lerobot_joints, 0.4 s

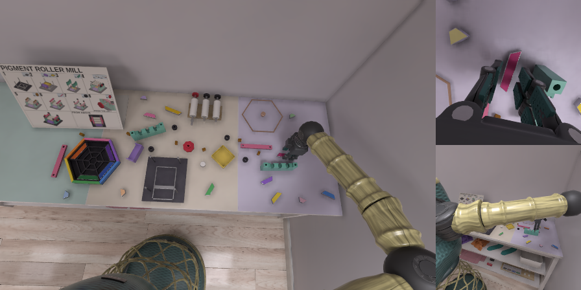R joints 108 58 44 89 -79 -61 110, 759 -517 46, 0 0 -100, -100 -6 0, 32. Torso joints 691. Base. Camera 367 -207 1000, 36 2 -93, 19 -98 5
{"j1.pos": 108.2, "j2.pos": 58.4, "j3.pos": 44.4, "j4.pos": 88.8, "j5.pos": -78.8, "j6.pos": -60.8, "j7.pos": 110.2, "grip.pos": 29, "t1.pos": 691.5, "forward.pos": 0.0, "left.pos": 0.0, "turn_left.pos": 0.0}

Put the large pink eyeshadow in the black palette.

{"j1.pos": 106.3, "j2.pos": 58.4, "j3.pos": 45.0, "j4.pos": 88.3, "j5.pos": -79.4, "j6.pos": -59.7, "j7.pos": 110.7, "grip.pos": 29, "t1.pos": 691.9, "forward.pos": 0.0, "left.pos": 0.0, "turn_left.pos": 0.0}
